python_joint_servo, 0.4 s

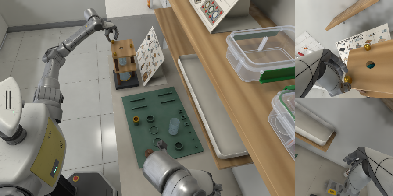R joints 92 58 -47 87 -107 96 -135, 657 -170 529, 0 0 -100, 100 0 0, 104, tips 9 -10 133, 25 112 135, 7 113 135, -11 113 131. L joints -33 71 61 93 65 -82 17, 282 869 347, 2 0 -100, -74 -67 -1, 29, tips 15 -27 134, 26 -72 136, 6 -73 135, -11 -46 63. Torso joints 796. Base. Camera 510 -342 1200, 1 62 -78, 100 -1 0
right.servo_j([1.612, 1.013, -0.828, 1.513, -1.860, 1.680, -2.359])
right.gripper.move(0.104)
right.move_thumb(0.009, -0.010, 0.133)
right.move_index(0.025, 0.112, 0.135)
right.move_middle(0.007, 0.113, 0.135)
right.move_ring(-0.011, 0.113, 0.131)
left.servo_j([-0.580, 1.236, 1.064, 1.616, 1.137, -1.424, 0.290])
left.gripper.move(0.029)
left.move_thumb(0.015, -0.027, 0.134)
left.move_index(0.026, -0.072, 0.136)
left.move_middle(0.006, -0.073, 0.135)
left.move_ring(-0.011, -0.046, 0.063)
torso.move(0.796)
base.move(0.000, 0.000, 0.000)

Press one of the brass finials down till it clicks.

left.servo_j([-0.582, 1.262, 1.094, 1.605, 1.152, -1.455, 0.289])
left.gripper.move(0.031)
left.move_index(0.026, -0.075, 0.136)
left.move_ring(-0.011, -0.044, 0.070)
